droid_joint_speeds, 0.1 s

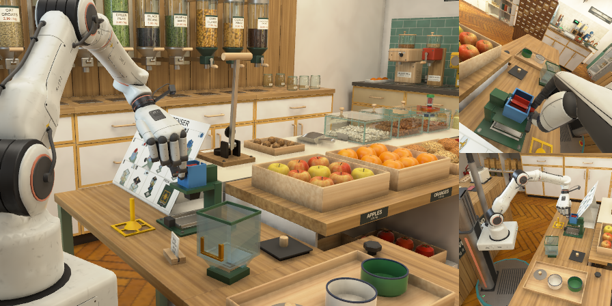R joints -29 40 77 -67 110 115, 636 157 162, 16 -10 -98, -35 -94 3, 2, tips 22 49 177, 23 80 178, 9 64 89, -14 61 79, -31 60 72. Torso joints 469. Base. Camera -333 -707 515, 79 57 -23, 58 -81 1

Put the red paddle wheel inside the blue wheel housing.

[0.00, 0.00, 0.00, 0.00, 0.00, 0.00, 0.98, 0.000, 0.000, 0.000, 0.000, 0.000, 0.000, 0.000, 0.000, 0.000, 0.000, 0.000, 0.000, 0.000, 0.000, 0.000, 0.000, 0.000, 0.000, 0.00]
